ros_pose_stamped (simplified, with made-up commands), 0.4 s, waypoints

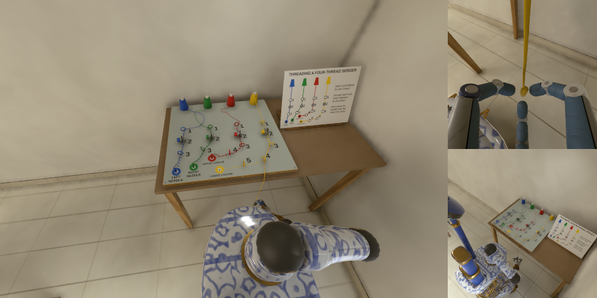R 343 -80 395, 66 45 -60, 25 -88 -40, 27, tips 0 -21 133, 18 11 133, -18 11 133. Base. Head -6 51. Camera 15 142 1427, 62 -7 -78, -11 -99 0
pose: {position: {x: 0.3430, y: -0.0800, z: 0.3953}, orientation: {x: -0.895, y: -0.038, z: -0.376, w: 0.238}}
gripper: {position: 0.0266}
thumb: {thumb_x: 0.0000, thumb_y: -0.0214, thumb_z: 0.1329}
index: {index_x: 0.0184, index_y: 0.0107, index_z: 0.1326}
middle: {middle_x: -0.0184, middle_y: 0.0105, middle_z: 0.1325}
base: {forward: 0.0000, left: 0.0000, turn_left: 0.000}
head: {pan: -0.113, tilt: 0.897}

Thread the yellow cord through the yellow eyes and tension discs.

pose: {position: {x: 0.3439, y: -0.0811, z: 0.3951}, orientation: {x: -0.895, y: -0.038, z: -0.376, w: 0.238}}
thumb: {thumb_x: 0.0000, thumb_y: -0.0207, thumb_z: 0.1329}
index: {index_x: 0.0181, index_y: 0.0107, index_z: 0.1325}
middle: {middle_x: -0.0181, middle_y: 0.0110, middle_z: 0.1325}
base: {forward: 0.0000, left: -0.0001, turn_left: 0.000}
head: {pan: -0.111, tilt: 0.897}
